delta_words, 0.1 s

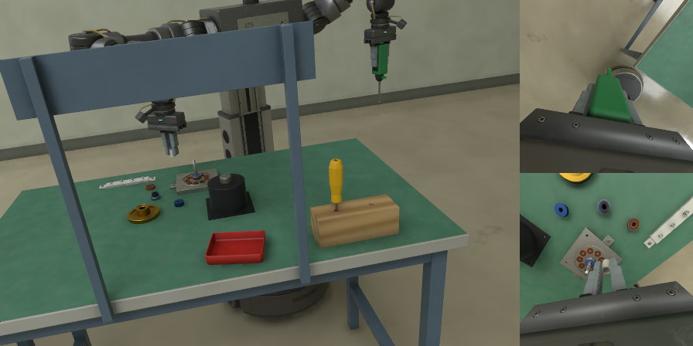R -319 456 1258, -1 100 0, -90 0 43, 15. L 405 321 1611, 0 100 0, -87 0 -50, 42. Base. Camera 575, -4 41 91, 99 10 0

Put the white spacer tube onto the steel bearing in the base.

R right 46 up 1 away 2 tipaway 0 close 7 L up 1 close 12 B500500500
